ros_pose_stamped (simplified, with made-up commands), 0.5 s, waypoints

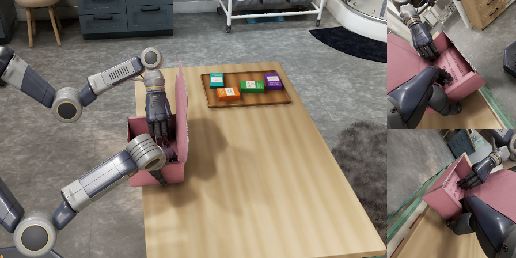R 582 -109 879, 30 -1 -95, 2 100 0, 7, tips 16 41 123, 21 63 124, 4 64 123, -12 64 121, -27 65 109. L 573 100 879, 5 3 -100, 3 100 3, 65, tips 16 -7 124, 21 -87 126, 4 -87 126, -12 -87 121, -26 -83 111. Base. Camera 524 -1054 1783, 12 79 -61, 99 -14 1
right_pose: {position: {x: 0.5820, y: -0.1093, z: 0.8795}, orientation: {x: 0.012, y: 0.988, z: -0.002, w: 0.151}}
right_gripper: {position: 0.0071}
right_thumb: {thumb_x: 0.0165, thumb_y: 0.0413, thumb_z: 0.1230}
right_index: {index_x: 0.0213, index_y: 0.0630, index_z: 0.1244}
right_middle: {middle_x: 0.0037, middle_y: 0.0639, middle_z: 0.1233}
right_ring: {ring_x: -0.0121, ring_y: 0.0636, ring_z: 0.1212}
right_little: {little_x: -0.0272, little_y: 0.0651, little_z: 0.1091}
left_pose: {position: {x: 0.5730, y: 0.0999, z: 0.8795}, orientation: {x: 0.016, y: 0.999, z: 0.015, w: 0.027}}
left_gripper: {position: 0.0646}
left_thumb: {thumb_x: 0.0156, thumb_y: -0.0071, thumb_z: 0.1239}
left_index: {index_x: 0.0207, index_y: -0.0866, index_z: 0.1263}
left_middle: {middle_x: 0.0037, middle_y: -0.0869, middle_z: 0.1255}
left_ring: {ring_x: -0.0122, ring_y: -0.0872, ring_z: 0.1213}
left_little: {little_x: -0.0264, little_y: -0.0831, little_z: 0.1108}
base: {forward: 0.0000, left: 0.0000, turn_left: 0.000}

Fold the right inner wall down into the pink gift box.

right_pose: {position: {x: 0.5921, y: -0.1066, z: 0.8869}, orientation: {x: 0.012, y: 0.948, z: -0.003, w: 0.318}}
right_gripper: {position: 0.0073}
right_thumb: {thumb_x: 0.0159, thumb_y: 0.0408, thumb_z: 0.1226}
right_index: {index_x: 0.0206, index_y: 0.0615, index_z: 0.1243}
right_middle: {middle_x: 0.0037, middle_y: 0.0622, middle_z: 0.1233}
right_ring: {ring_x: -0.0121, ring_y: 0.0655, ring_z: 0.1211}
right_little: {little_x: -0.0272, little_y: 0.0680, little_z: 0.1091}
left_pose: {position: {x: 0.5726, y: 0.0991, z: 0.8671}, orientation: {x: 0.016, y: 0.999, z: 0.030, w: 0.025}}
left_gripper: {position: 0.0682}
left_thumb: {thumb_x: 0.0154, thumb_y: -0.0071, thumb_z: 0.1239}
left_index: {index_x: 0.0210, index_y: -0.0943, index_z: 0.1261}
left_middle: {middle_x: 0.0037, middle_y: -0.0864, middle_z: 0.1257}
left_ring: {ring_x: -0.0121, ring_y: -0.0874, ring_z: 0.1213}
left_little: {little_x: -0.0274, little_y: -0.0870, little_z: 0.1096}
base: {forward: 0.0000, left: -0.0002, turn_left: 0.000}
